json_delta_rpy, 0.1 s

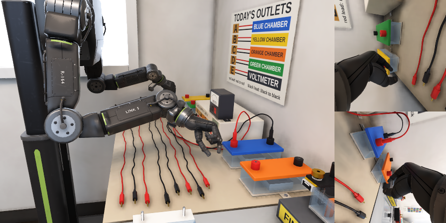R 462 -342 95, 17 -61 -77, 97 -3 23, 9, tips 13 24 104, 13 55 105, 6 37 62, -9 34 55, -18 33 50. L 453 386 91, 11 65 -75, -95 28 10, 9, tips 13 -24 105, 13 -55 105, 6 -37 62, -8 -34 56, -18 -33 50. Base. Camera 234 -935 410, 15 94 -30, 99 -15 0

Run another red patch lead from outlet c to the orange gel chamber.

{"right": {"position": {"x": -3.1, "y": 0.6, "z": -6.6}, "rotation": {"roll": -2.6, "pitch": 2.2, "yaw": -0.4}}, "left": {"position": {"x": -1.8, "y": 4.7, "z": -6.0}, "rotation": {"roll": 1.5, "pitch": -2.0, "yaw": 3.3}}}
